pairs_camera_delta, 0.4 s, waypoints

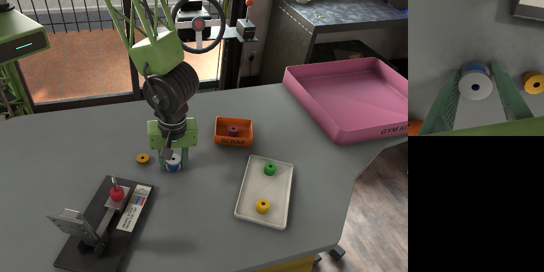R -78 78 808, -5 74 67, -98 8 -16, 45. Base. Camera 613, 5 -74 -67

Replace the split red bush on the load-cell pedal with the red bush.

position x=+0 y=+2 z=+2 rotation rx=-0.1 ry=+0.1 rz=-0.1 | base forward=+0 left=+0 turn_left=+0.0
